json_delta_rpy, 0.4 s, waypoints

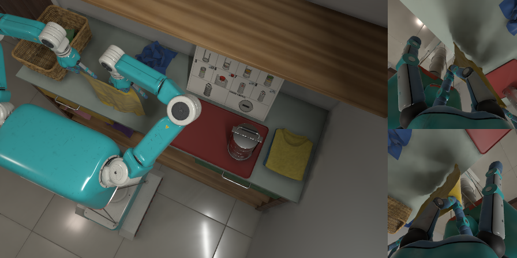R 345 -118 306, 1 0 -100, -100 1 -1, 0, tips 0 1 122, 83 0 119, 0 7 128, -76 0 122. L 342 113 301, -1 -2 -100, 100 0 -1, 0, tips 0 4 124, 75 0 122, 0 -3 127, -85 0 118. Base. Camera -44 -583 1330, 31 14 -94, 40 -92 0

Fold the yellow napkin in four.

{"right": {"position": {"x": -0.9, "y": -3.4, "z": -1.1}, "rotation": {"roll": -0.5, "pitch": 0.1, "yaw": 0.3}, "thumb": {"thumb_x": 0.0, "thumb_y": 24.2, "thumb_z": -21.4}, "index": {"index_x": 2.3, "index_y": 0.0, "index_z": -1.8}, "middle": {"middle_x": 0.0, "middle_y": -48.1, "middle_z": -43.0}, "ring": {"ring_x": 0.0, "ring_y": 0.0, "ring_z": 0.1}}, "left": {"position": {"x": 0.0, "y": 4.5, "z": 1.1}, "rotation": {"roll": 1.5, "pitch": -0.1, "yaw": -0.1}, "thumb": {"thumb_x": 0.0, "thumb_y": -28.4, "thumb_z": -24.1}, "index": {"index_x": 0.6, "index_y": 0.0, "index_z": 0.2}, "middle": {"middle_x": 0.0, "middle_y": 44.4, "middle_z": -41.2}, "ring": {"ring_x": 0.2, "ring_y": 0.0, "ring_z": 0.3}}}
